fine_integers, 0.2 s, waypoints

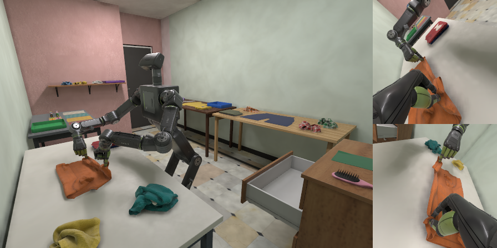R 515 -196 819, -9 0 -100, 9 100 -1, 0, tips 16 40 123, 17 54 124, 6 45 63, -10 43 56, -22 41 51. L 456 93 864, 11 0 -99, -3 100 0, 0, tips 15 -40 125, 16 -55 126, 6 -45 62, -10 -42 56, -22 -41 51. Base. Camera 664 1154 1370, -59 -76 -27, -79 61 -2
51545,-19563,81935,-1428,-30502,47,0,1571,3954,12278,1697,5403,12416,649,4509,6258,-1003,4325,5586,-2179,4144,5100,45602,9302,86375,-499,30356,-50,0,1499,-4031,12506,1614,-5464,12645,633,-4512,6246,-1000,-4246,5624,-2172,-4147,5110,0,0,0

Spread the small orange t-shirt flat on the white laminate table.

51941,-19501,82005,-1424,-30406,87,22,1966,7221,10537,2270,2273,10476,646,4486,6282,-1043,4289,5571,-2118,4078,5161,47785,9475,86853,-633,30747,85,24,2071,-8088,10156,2586,-1226,10057,634,-4484,6306,-1013,-4272,5612,-2128,-4129,5147,-18,1,1
